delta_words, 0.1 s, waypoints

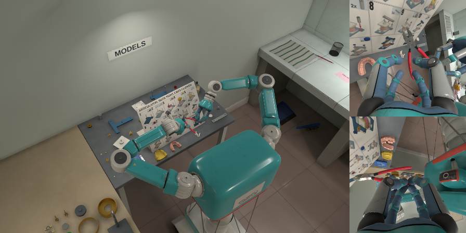R 160 1260 1033, -41 67 -63, 34 -53 -78, 5, tips 0 -9 121, 10 0 122, 0 9 122, -8 0 122. L 69 1273 1009, 39 67 63, 14 -72 68, 31, tips 0 22 123, 23 0 123, 0 -22 123, -23 0 123. Base. Camera 1474, 1 77 64, 100 -2 0

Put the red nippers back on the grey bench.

R up 1 away 1 tipaway 0 close 5t500526477i462500460m500462460r538500459 L right 8 down 6 away 6 open 1t500500500i500500500m500499500r500500500 B500500500
